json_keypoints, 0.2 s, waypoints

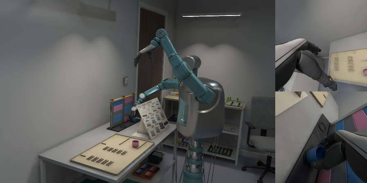R 448 -501 56, 12 -15 -98, 74 67 -1, 43, tips 15 19 126, 25 77 125, 3 77 124. L 478 184 624, 0 0 -100, -100 0 0, 96, tips 15 12 123, 21 -106 124, 4 -106 125. Base. Camera 757 1778 750, -15 -97 -18, -99 14 4
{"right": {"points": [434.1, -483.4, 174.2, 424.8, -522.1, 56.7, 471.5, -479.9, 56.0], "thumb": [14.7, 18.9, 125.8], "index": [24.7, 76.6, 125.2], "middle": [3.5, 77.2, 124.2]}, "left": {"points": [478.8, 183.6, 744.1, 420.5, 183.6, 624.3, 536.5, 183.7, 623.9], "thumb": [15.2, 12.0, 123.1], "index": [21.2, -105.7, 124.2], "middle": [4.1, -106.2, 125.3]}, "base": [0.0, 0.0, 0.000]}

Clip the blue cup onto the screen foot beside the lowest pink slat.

{"right": {"points": [433.6, -484.1, 169.2, 429.6, -518.0, 51.7, 465.5, -485.6, 51.0], "thumb": [15.5, 31.1, 124.5], "index": [24.4, 70.5, 124.4], "middle": [4.2, 71.8, 122.7]}, "left": {"points": [478.7, 183.6, 744.2, 420.3, 183.7, 624.3, 536.3, 183.7, 624.0]}, "base": [0.1, 0.1, 0.000]}
